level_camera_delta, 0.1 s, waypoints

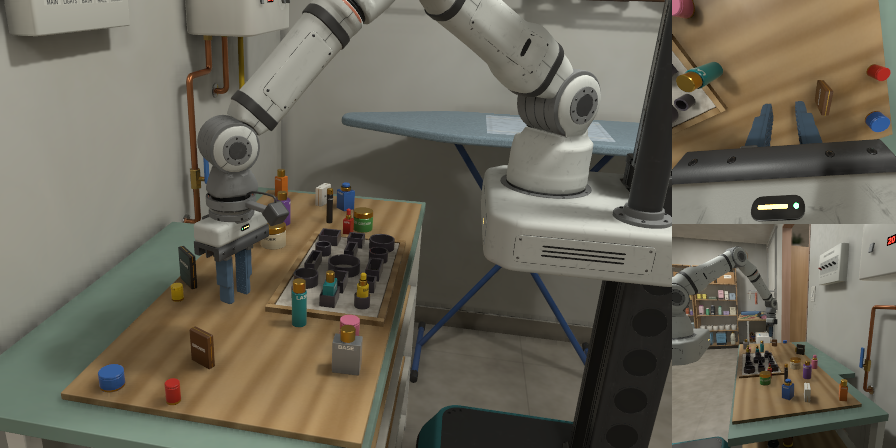R -141 432 816, 0 100 0, -53 0 -85, 26. Base. Camera 544, 1 37 93, 100 -2 0

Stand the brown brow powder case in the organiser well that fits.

R459516460500506500500 B499500500
